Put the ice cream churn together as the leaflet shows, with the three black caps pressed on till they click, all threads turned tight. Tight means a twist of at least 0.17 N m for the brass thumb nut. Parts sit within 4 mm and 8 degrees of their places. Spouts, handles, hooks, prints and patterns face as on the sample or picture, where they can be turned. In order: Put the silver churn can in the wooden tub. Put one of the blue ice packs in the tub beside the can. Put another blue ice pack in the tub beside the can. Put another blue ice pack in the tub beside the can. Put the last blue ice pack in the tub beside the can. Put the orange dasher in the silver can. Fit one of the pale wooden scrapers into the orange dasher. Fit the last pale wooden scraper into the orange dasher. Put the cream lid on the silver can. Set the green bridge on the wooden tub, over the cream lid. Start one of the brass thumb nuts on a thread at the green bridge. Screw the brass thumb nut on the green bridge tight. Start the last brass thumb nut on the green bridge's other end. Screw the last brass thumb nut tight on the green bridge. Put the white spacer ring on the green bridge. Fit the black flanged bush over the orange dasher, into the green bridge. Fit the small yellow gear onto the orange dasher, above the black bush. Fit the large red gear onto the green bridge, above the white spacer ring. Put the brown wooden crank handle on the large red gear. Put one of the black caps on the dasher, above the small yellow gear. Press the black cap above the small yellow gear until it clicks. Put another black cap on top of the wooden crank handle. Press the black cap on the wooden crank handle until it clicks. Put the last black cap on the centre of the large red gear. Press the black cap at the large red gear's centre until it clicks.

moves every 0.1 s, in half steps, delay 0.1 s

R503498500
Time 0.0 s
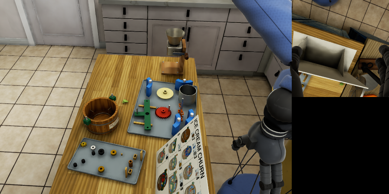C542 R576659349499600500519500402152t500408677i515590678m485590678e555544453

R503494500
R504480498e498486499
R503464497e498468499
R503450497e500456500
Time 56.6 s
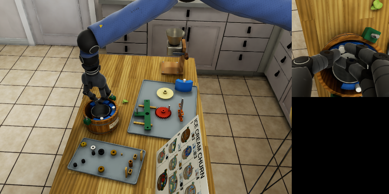C542 R446709478501600509597501477000t500489675i515517677m485500674e543580496

R503508497
hold
hold
Rt500509496i500487495m500496498
Rt500502499i500497499m500499499
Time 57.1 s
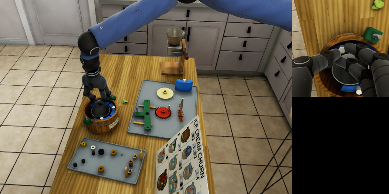C542 R446711477501600509597502477000t500489675i515517677m485499674e543581496

Rt500499500i500501500m500501500
Rt500498500i500503500m500503500
Rt500497500i500504500m500504501
Rt500496500i500504500m500505501
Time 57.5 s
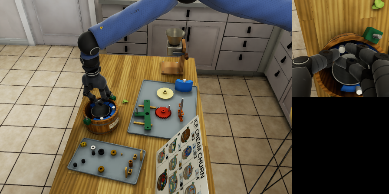C542 R446711477501600509597502477000t500487675i515519678m485500674e543581496

Rt500497500
Ri500500499m500505501
Ri500497500m500505501
Ri500495500
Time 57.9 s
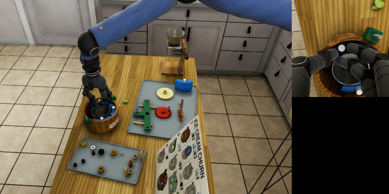C542 R446711477501600509597502477006t500484675i515522677m485503673e543581496

Rm500504501
R504496493m500503502
R505490491i500499500
R504474493m500501501
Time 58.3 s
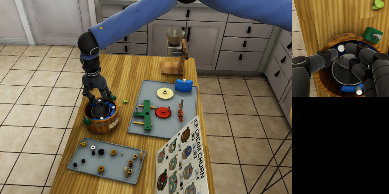C542 R446711477501600509597501477005t500484675i515518678m485506674e543581496

R515456494t500498500m500507501
R546442492500498500500t500497501i500501500m500509502
R579440493500496500500t500497501m500509502
R610450503498492499500m500506502e560454584
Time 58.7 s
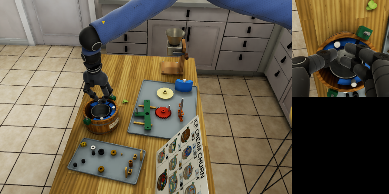C542 R450704476500600509597502477010t500482675i515518677m485512676e547575500

R629466517497486497500t500498501i500501501m500504501e572460595
R635480529494484498500e581470599
R634490537494482498500
R630494547495482496500
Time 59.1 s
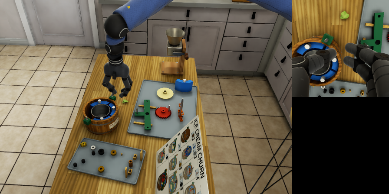C542 R474696479499600508599503486016t500480676i515519678m485518678e562565521

R630498554495482496500
R627500560495482496500e601498588
R623500565495482496500e605500583
R621502568497482497500e611508580
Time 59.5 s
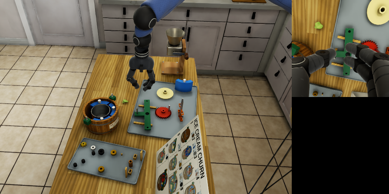C542 R501696491498600505600502499016t500480677i515519678m485519678e584563541

R618504571497482497500e616514577
R619508573497484497500e623518572
R616508574495484496500e625524566
R614512575497484497500e626534559
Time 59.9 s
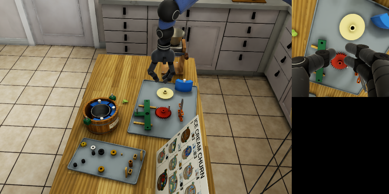C542 R526697507498600502599501512016t500480677i515519678m485519678e609564558

R610514571497486497500e630544554
R601520564498490499500e623564546
R585526551500494497500e603574537
R555530531e563562522
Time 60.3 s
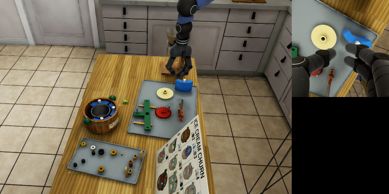C542 R549701522499600500598501522016t500480677i515519678m485519678e637574570

R528526513
R510514503
hold
hold
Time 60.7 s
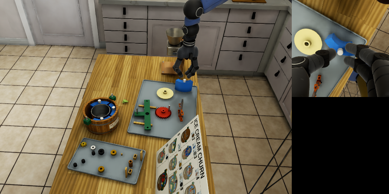C542 R557706527500600500597500523016t500480677i515519678m485519678e646582573

R505506494502502501500t500498500i500501499m500502500
R505516494502504501500t500496500i500503499m500504500
R504522495i500504500
R501522496
